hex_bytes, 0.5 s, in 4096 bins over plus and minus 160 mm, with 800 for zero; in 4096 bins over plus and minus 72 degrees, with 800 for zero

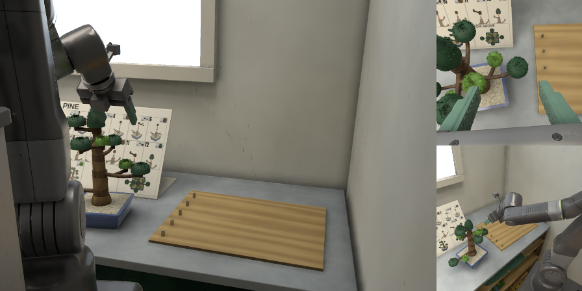R -240 235 982, 12 79 61, 98 0 -20, 70. Base. Camera 555, 1 29 96, 100 -2 0

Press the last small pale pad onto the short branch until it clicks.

80194E81C8008008005E3800800800
